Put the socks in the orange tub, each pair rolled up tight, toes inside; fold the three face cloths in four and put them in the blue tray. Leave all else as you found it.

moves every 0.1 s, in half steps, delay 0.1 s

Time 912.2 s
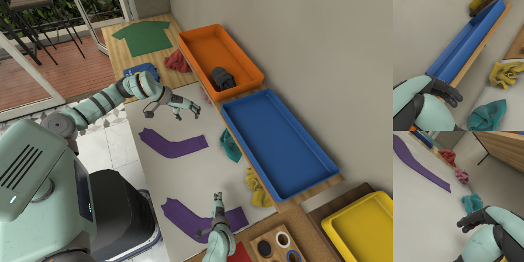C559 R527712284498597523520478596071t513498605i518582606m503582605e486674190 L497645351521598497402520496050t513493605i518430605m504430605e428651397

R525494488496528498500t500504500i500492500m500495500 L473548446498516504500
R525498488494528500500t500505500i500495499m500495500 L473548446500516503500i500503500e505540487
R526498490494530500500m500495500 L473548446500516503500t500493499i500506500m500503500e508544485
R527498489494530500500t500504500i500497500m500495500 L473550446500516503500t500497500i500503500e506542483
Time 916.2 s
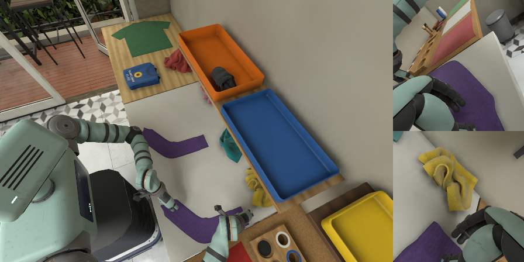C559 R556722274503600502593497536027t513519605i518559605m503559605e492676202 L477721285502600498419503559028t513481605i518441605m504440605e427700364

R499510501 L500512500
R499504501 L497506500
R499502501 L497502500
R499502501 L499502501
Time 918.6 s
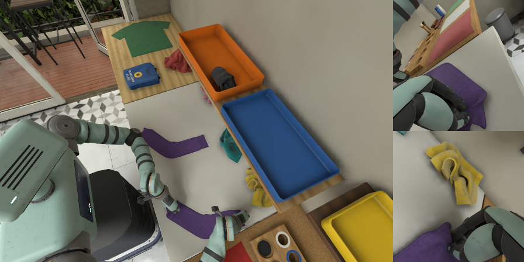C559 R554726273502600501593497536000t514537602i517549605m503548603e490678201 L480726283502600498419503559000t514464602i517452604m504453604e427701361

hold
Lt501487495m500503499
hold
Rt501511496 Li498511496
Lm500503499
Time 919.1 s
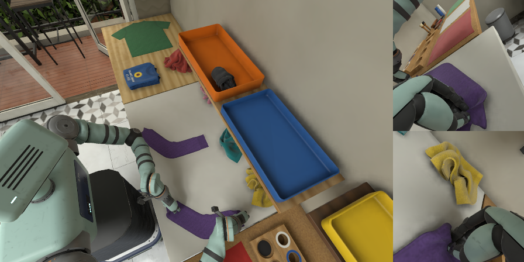C559 R553726273502600501593498536000t514537602i518548605m503547604e490678201 L480726283502600498419503559000t514464603i518452605m504454604e427701361

Rt501511495m501496499 Lt501487494
Rt501511495i499489496 Li500512495m500504498
L497496500t502486494
R497492503t501512495 L497490500
R496484501 L500482500
R497478500i499488495m500496498 L500478500
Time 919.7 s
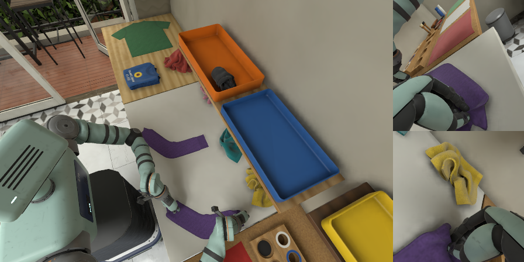C559 R553725273502600501593498537000t514537602i518548605m504546604e490678201 L480725283502600498419503559000t513464603i519453605m504454604e427701361

R497476500501500501500 L497478500
R496476501 L497478500
R496478501 L499478501
R497484500 L499486501
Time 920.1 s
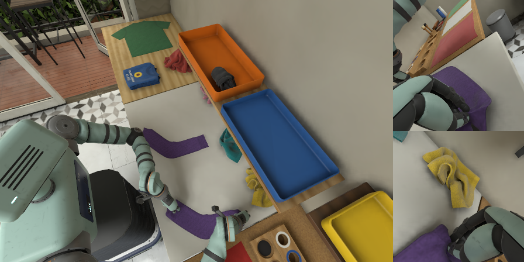C559 R553721273502600501593498537000t514537602i518548605m504546604e491676200 L480720283502600498419503559000t513464603i519454605m504454604e429699361

hold
hold
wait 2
R495474507 L495474507
R494452514 L494450514
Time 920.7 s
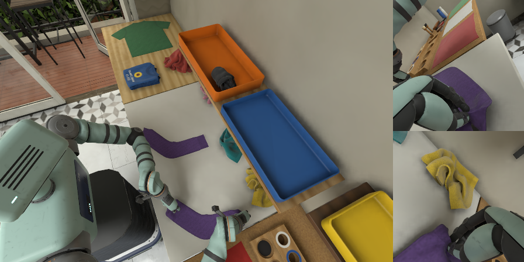C559 R553720273501600501593498536000t514537602i518548605m504546604e491675200 L480719283502600498419503559000t513464603i519454605m504454604e430699361

R492442518 L494444517
R491444517 L495444515
R492444515 L495444515
R494446514 L495448515
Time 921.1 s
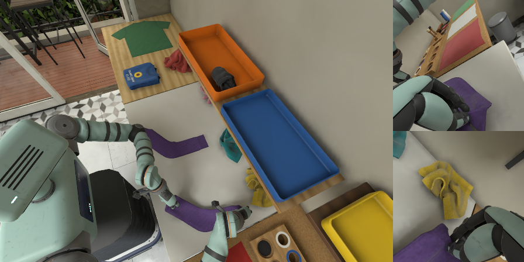C559 R552709276502600501593498537000t514537602i518548605m504546604e493671201 L479709286502600498419503559000t513464603i519454605m504454604e433694364

R494466508 L495468510
L497488503
hold
hold
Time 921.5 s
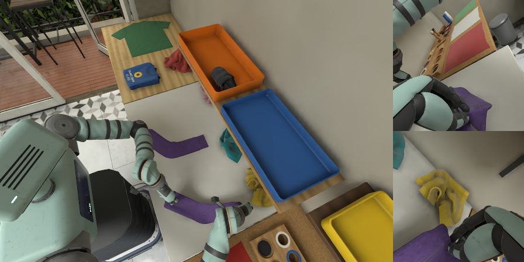C559 R551702278502600501593498536000t514537602i518548605m504546604e495668202 L479702288502600498419503559000t513464603i519454605m504454604e436690366

hold
hold
R497488503e501490504 L496490501e503484506
R496472501e497478506 L496476501e506444519
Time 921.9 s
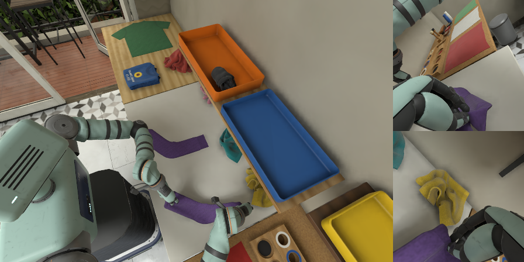C559 R551702278501600501593498536000t514537602i518548605m504546604e495668202 L479702288502600498419503559000t513464603i519454605m504454604e436689366

R497454500500500497500e491466508 L496460501e506410524
R496448501e488462511 L494450500e502398523
R494452500e490462512 L497450500e499402517
R497464500e488468514 L500462503e495414513
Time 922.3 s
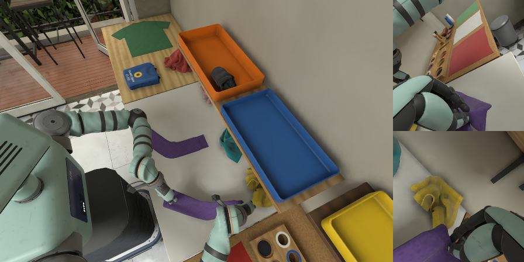C559 R551693278503600501593497536000t514537602i518548605m504546604e493661203 L479693288502600498419503559000t513464603i519454605m504454604e437672370

R501482501499500501500e491482514 L500478503e495436510
R500496503e495498513 Le500464508
hold
L499498501
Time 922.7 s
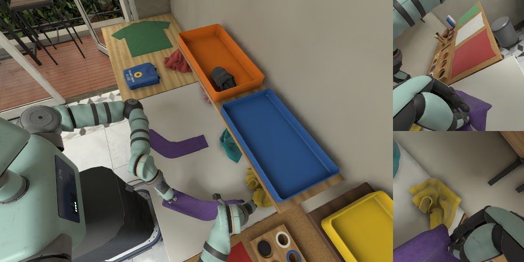C559 R551690278502600501593498537000t514537602i518548605m504546604e491656205 L479689288502600498419503559000t513464603i519454605m504454604e437658372

R497494500 L497496500500500500500
hold
hold
hold
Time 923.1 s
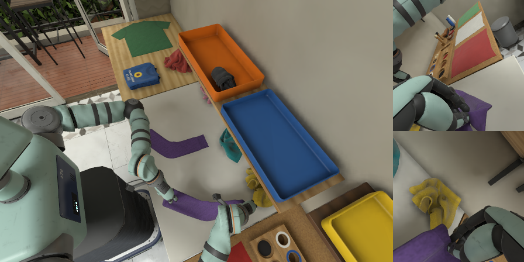C559 R552690278502600501593498537000t514537602i518548605m504546604e491657205 L479689288502600498419503559000t513464603i519454605m504454604e437658373

B499505497
B498514493
R494494505500500500500 B496524487
L492494510 B494534482
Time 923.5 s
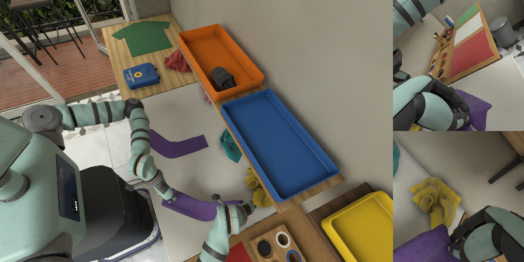C559 R550690278502600501594498535000t514537602i518548605m504546604e489657206 L477690289502600498420502560000t513464603i519454605m504454604e436658374

B492544477
B491552473
B491557470
B491561468
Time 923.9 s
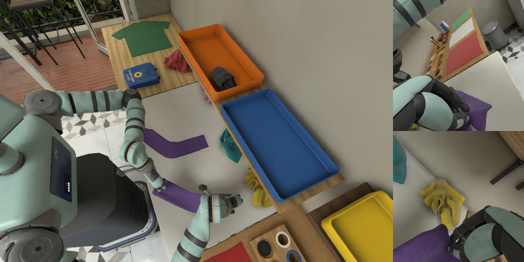C559 R538690284502600501596498528000t514537602i518548605m504546604e474657215 L466689300502600498425503566000t513464603i519454605m504454604e433658387

B490565466
B490566465
B490564466
B490562468
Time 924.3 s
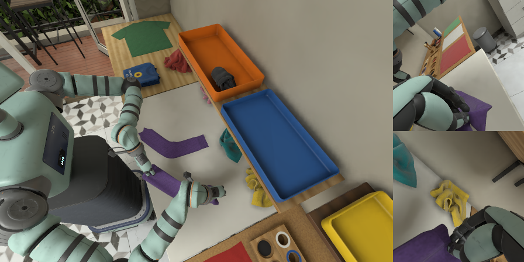C559 R523690292502600501598498518000t514537602i518548605m504546604e453657230 L454689316501600498432503573000t513464603i519454604m504454604e429658405

B491558470
B492552473
B493544477
B494535481
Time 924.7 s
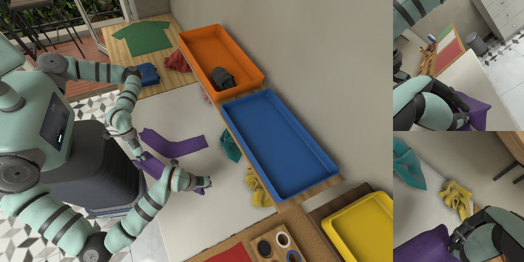C559 R511690302502600500600498509000t514537602i518548605m504546604e435657246 L444689331501600497439503579000t513464603i519454604m504454604e428658422

Li498510496 B496525486
B497515492
hold
hold
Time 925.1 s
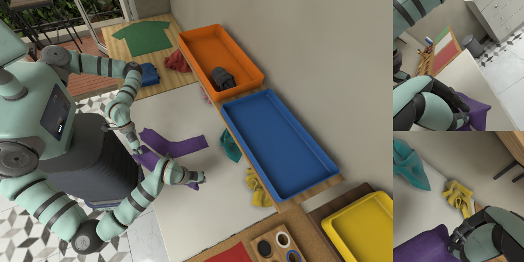C559 R506690305502600500600498506000t514537602i518548605m504546604e427657254 L441689337501600497442503581000t513464603i519454605m504454604e427658430

hold
hold
hold
hold
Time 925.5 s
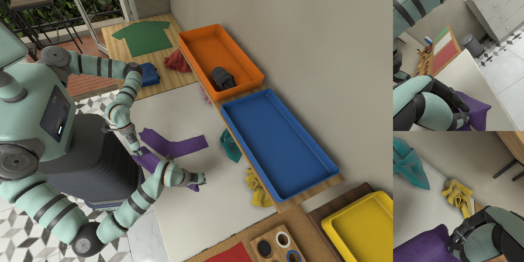C559 R507690304502600501600498506000t514537602i518548605m504546604e427657254 L441689336501600498442502581000t513464603i519454605m504454604e427658430

hold
hold
hold
hold
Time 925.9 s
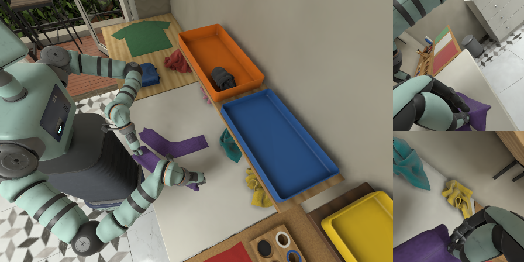C559 R506690304502600500600498506000t514537602i518548605m504546604e427657254 L441689337501600498442503581000t513464603i519454605m504454604e427658430

hold
hold
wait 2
R499498525500496500500 L495500515500496500500
R499500552500492500500 L492502529500492500500
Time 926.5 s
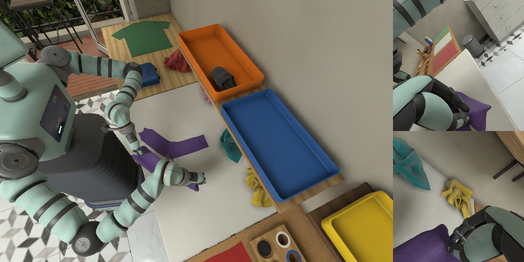C559 R507690305502600501600498506000t514537602i518548605m504546604e427657254 L441689337501600498441503581000t513464603i519454605m504454604e427658430

R499500561500490500500 L491502535500490500500
R499500561500488500500 L491502535500488500500
R499502561500488500500 L491502532500488500500
R500500559499490499500 L490502531500490500500
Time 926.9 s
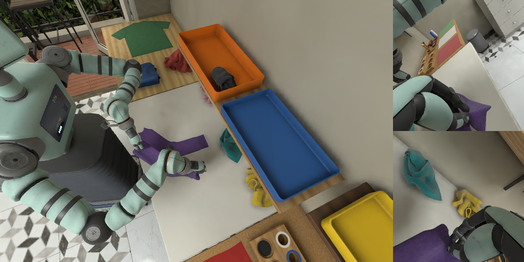C559 R507691318501600500599499514000t514537602i518548605m504546604e430658260 L439691344501600498435503576000t513464603i519454605m504454604e425659436

R499502558499490499500 L491502532501490499500
R499500558501490499500 L491502532501490499500
R499500558501490499500 L490502534500490500500
R499500558500490500500 L490504534500490500500
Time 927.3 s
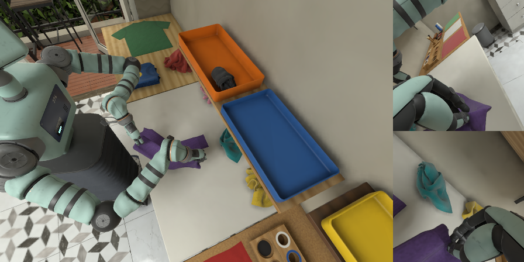C559 R508692330502600501598498522000t514537602i518548605m504546604e434659269 L438692351502600498429503571000t513464603i519454605m504454604e423659441

R499502558500490500500 L491502532500490500500
R500502559500488500500 L491502532500490500500
R500500559500488500500 L491502532501488501500
R498500554500490500500 L492502529503490500500
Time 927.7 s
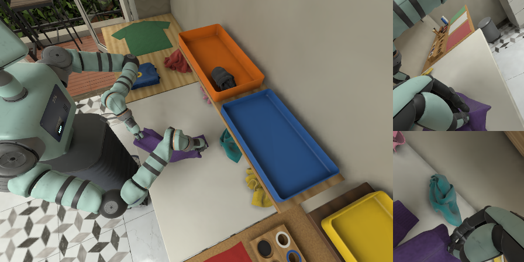C559 R508693344501600500595499530000t514537602i518548605m504546604e437660278 L437693358502600498424503565000t513464603i519454605m504454604e420660448

R497498532 L494500517501494499500
R497498511 L497500506500498500500
hold
hold
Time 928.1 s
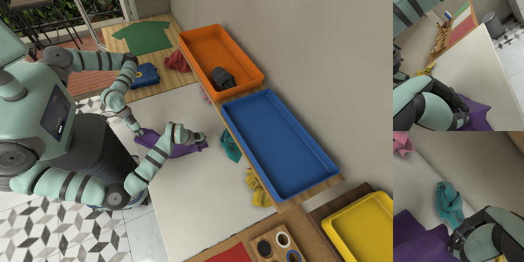C559 R508693350501600500594499533000t514537602i518548605m504546604e439659284 L436694362502600498421503562000t513464603i519454605m504454604e418660451

hold
hold
R499496499
L497496497
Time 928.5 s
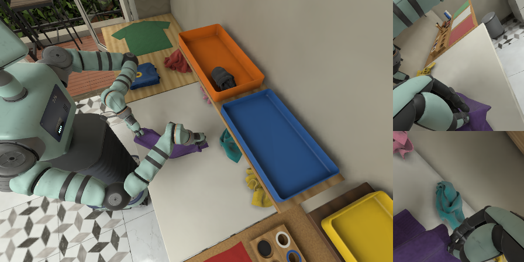C559 R508693349501600500594499533000t514537602i518548605m504546604e439660284 L436694361502600499421502562000t513464603i519454605m504454604e418660451

R497496497
hold
hold
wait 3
R499498501 L497500500
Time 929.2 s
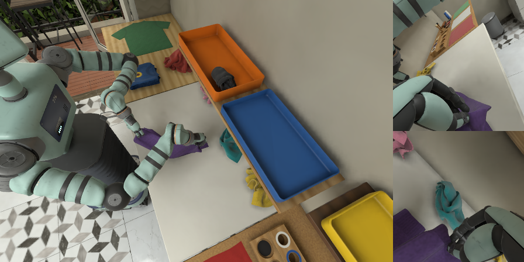C559 R508693349501600500594499533000t514537602i518548605m504546604e439660283 L436693361502600499421502562000t513464603i519454605m504454604e418660450

R500508503 L497508503
R498518504 L497518506
R500522506 L498522507
R500522508 L497524508
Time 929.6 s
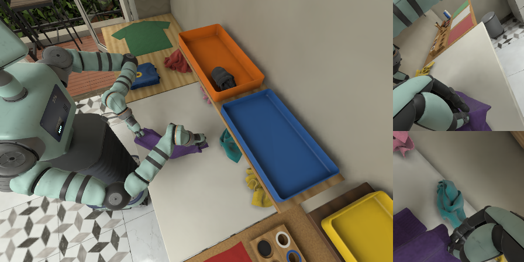C559 R508696350501600500594499533000t514537602i518548605m504546604e439660284 L436696362502600499422502562000t513464603i519454605m504454604e417662451

R499522511 L499524511
R499524511 L501524513
R499524514 L501522513
R499522514 L501522516
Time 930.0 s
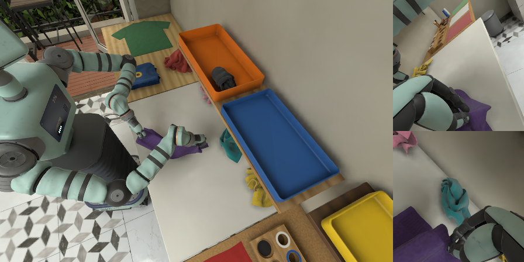C559 R509702352501600500594499533000t514537602i518548605m504546604e438663287 L436702364502600499422502562000t513464603i519454605m504454604e414665453

R501522518 L501524518
R502524523 L500524521
R502522523 L502524526
R502520523 L500524524
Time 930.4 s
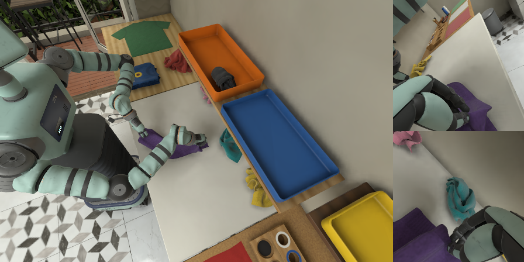C559 R510708357501600500594499533000t514537602i518548605m504546604e438665292 L437708369502600499422502562000t513464603i519454605m504454604e409667457

R499512514 L499514514
hold
hold
hold
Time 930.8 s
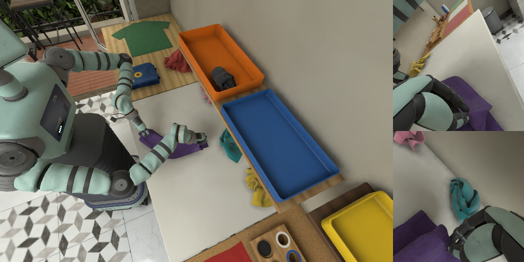C559 R510711359501600500594499533000t514537602i518548605m504546604e438665296 L437711372502600498421502562000t513464603i519454605m504454604e406668460

L499496499
hold
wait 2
R500504508 L500504508
R502510517 L499512517
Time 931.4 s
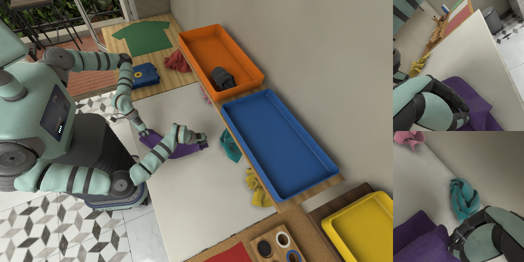C559 R510711359501600500594499533000t514537602i518548605m504546604e438665295 L437711371502600499421502562000t513464603i519454605m504454604e406668460

R502514520 L499514523
R502514520 L498514521
R502516517 L501518518
R502520514 L501522516
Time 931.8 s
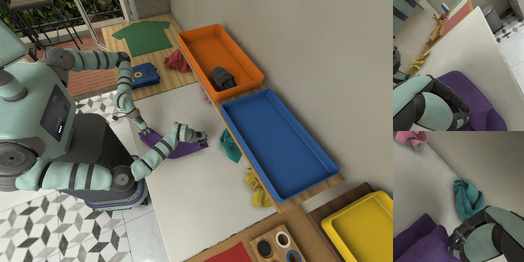C559 R511714363501600500594499533000t514537602i518548605m504546604e437665301 L438714376502600498421503562000t513464603i519454605m504454604e403668464

R501522513 L499522514
R499520514 L501520513
R498518510 L500518508
R498514504 L500516506
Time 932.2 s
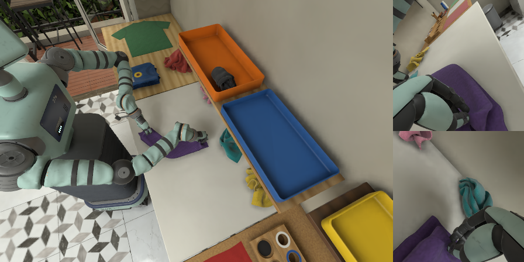C559 R512720367501600500594499533000t514537602i518548605m504546604e437665307 L438720379502600498422502562000t513464603i519454605m504454604e399669466

R499512501 L500514503
R497512500 L499514501
R497508500 L499510499
R499504499 L499504499
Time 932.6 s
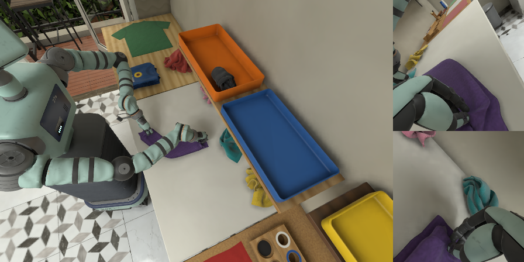C559 R512724368501600500594499533000t514537602i518548605m504546604e436666310 L438724380502600498421503562000t513464603i519454605m504454604e398671466

R497502500 L499502499
R496502498 L497502500
R499500499t501508497i499491497m500497499 Lt502491496i499507497m500502499
R501498499t500499500i500497499m500502500 L496500501t501500500i499501500m500499501
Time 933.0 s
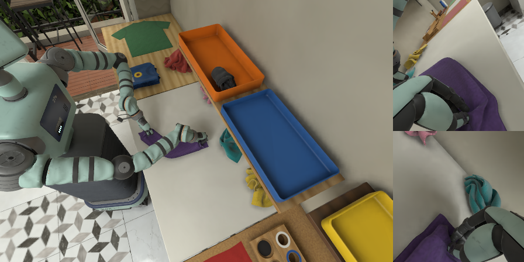C559 R512725368501600500594499533000t514537602i518548605m504546604e436666311 L438725380502600498421503562000t513464603i518455605m504454604e397672466

R501498499t499493502i500502500m499504501 L496500501t500507502i499496501m500496502
R501498499t499491502i500503500m499505501 L494498500t500509502i499495501m500495502
R503498500t499489502i500506501m500505501 L496498501t500510501i500493500m500494501
Rt500491501i500506501m500504501 L496500501t500508501i500495500
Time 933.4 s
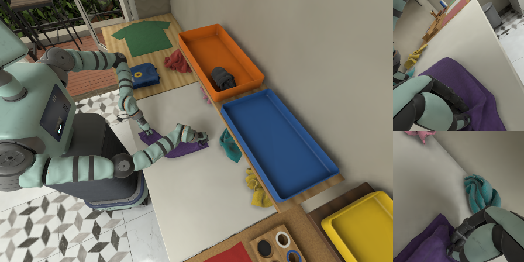C559 R513725368501600500594499533004t513532604i518548605m503549605e436665312 L438725381502600498421503562004t512468604i518452605m504451605e397672466

R500498500t500489501i500508501m500506501 L496500501t500509500i500493500m500494500
R501498499t500492500 L494498503t501508500i500494500m500494500
R501498499t500490500i500507500m500508500 Lt501509500i500492500m500492500
R500498500 L496500501t501508500i500492500m500493500
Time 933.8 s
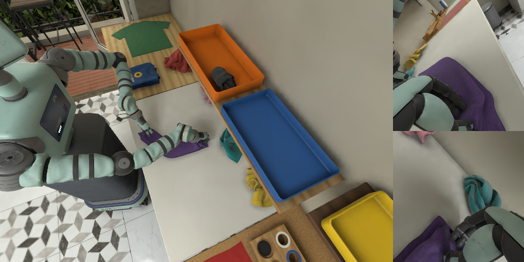C559 R514725369501600500594499533019t513523604i518556606m503554606e436664314 L437725382502600499421503562018t513476604i518446605m504446605e396672467

R501498499t500490500i500507499m500508499 L494500500t500508500i500493500m500493500
R501498499t500491500i500507499m500504500 L494498500t500508500i500492500m500493500
R500498500t500491500i500505500 L496498501
R500496500i500500501 L496498501t500495500i500501500m500501500
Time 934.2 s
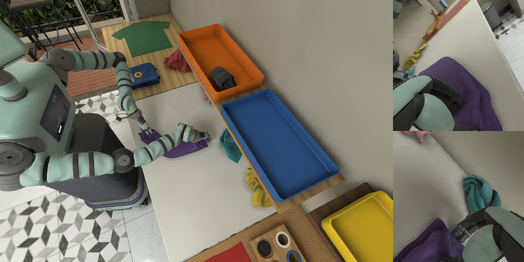C559 R515725369501600500594499533035t513515604i518563605m503562605e436663317 L436725382502600498421503562035t513485604i518438605m504438605e395672467

Rt500496500i500497500m500499500 L497498500t501484498i500509499m500506499
Rt500499500i500497500 Lt500497501i500501501m500501501
R497488497t500501501 L497490500t499500500i500500501
R496480496t501503501 L497484500t500495499i500504500m500502500
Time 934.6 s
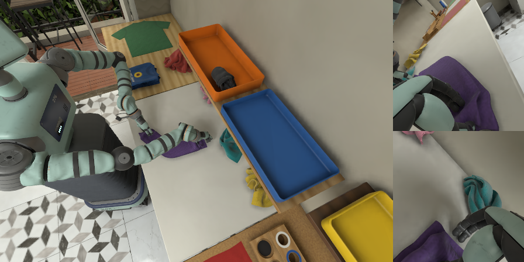C559 R516725369501600500594499533039t512510604i518562605m503562605e436662318 L436725382502600498421503562025t514477604i518440605m504440604e395672468

R494476497t501505500 L497482500t501487497i500509498m500505499
R494474497t500505500 L496480498t500502501i500501500m500501500
R494474497t500504500 L496478498i500496501
R494476497 L497480500i500495501
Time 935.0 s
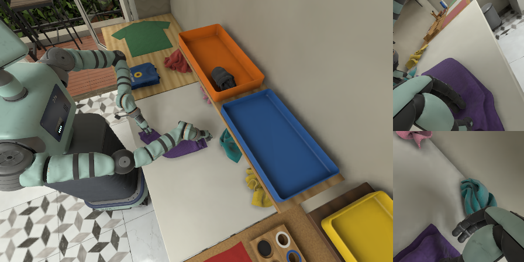C559 R515721369501600500594499533035t513514604i518562605m503562605e437663314 L435722383502600499421503562017t514472603i518445604m504441605e395670469

L497488500
Lt500502500
R497496497
hold
hold
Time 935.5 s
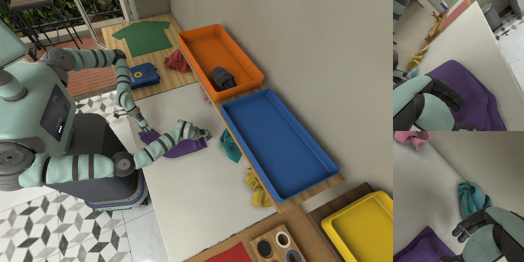C559 R515718369501600500594499533032t513517605i518562605m503562605e437662313 L435720383502600498421503562029t513482605i518440605m504439605e396669469

hold
R494496497
hold
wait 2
R484490485504504499500 L498504504496492501500t500499500i500501500m500501500
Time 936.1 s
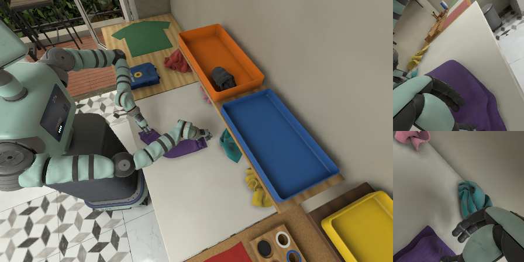C559 R515718369501600500594499533032t513517605i518562605m503562605e437663312 L435720383502600498421503562030t513482605i518440605m504439605e396669469

R470482473511510498500e500524429 L500512508491486502500t500498500i500502500m500502500
R463480469514512498500 L498516507490482504500t500494499i500503500m500501500
R462480467513512499500 L500514506490484504500t500499500i500501500m500501500
R463480469513512499500 L500510503493490501500
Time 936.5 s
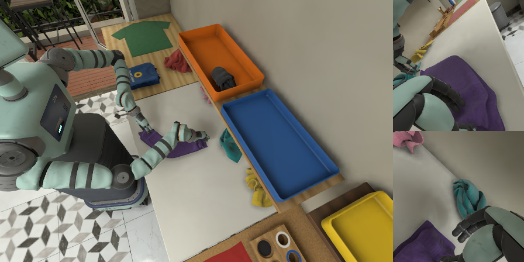C559 R510716365503600506596495527032t513517605i518562605m503562605e436667300 L435722384500600493416504554026t513480605i518442605m504441605e392671470

R465480470513512499500 L499506501
R466480469513512499500 L497504500
R465482470513512499500 L499504499
R456488475511512498500 L499504499
